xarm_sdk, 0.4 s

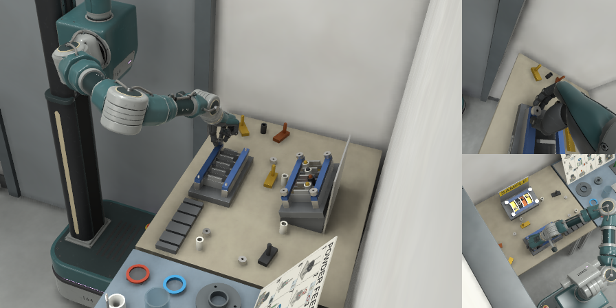R 438 13 79, 1 0 -100, 28 96 0, 21, tips 15 28 125, 24 65 126, 6 65 125, -10 40 66, -21 39 59. Base. Camera 909 -1338 1170, -24 74 -63, 94 34 5
arm.set_servo_cartesian([437.7, 12.9, 78.6, -179.9, 0.4, 163.7])
arm.set_gripper_position(187)
arm.move_thumb(15.1, 28.5, 124.5)
arm.move_index(24.1, 64.5, 125.5)
arm.move_middle(6.4, 64.6, 125.4)
arm.move_ring(-9.6, 40.0, 66.2)
arm.move_little(-20.9, 39.4, 59.4)
base.move(0.0, 0.0, 0.0)

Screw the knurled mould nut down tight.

arm.set_servo_cartesian([437.6, 14.0, 79.5, -179.9, -0.1, 163.7])
arm.set_gripper_position(6)
arm.move_thumb(15.1, 36.5, 122.8)
arm.move_index(23.4, 58.6, 124.0)
arm.move_middle(6.4, 59.1, 123.9)
arm.move_ring(-9.7, 40.1, 65.6)
arm.move_little(-20.7, 39.4, 59.4)
base.move(-0.1, -0.1, 0.0)
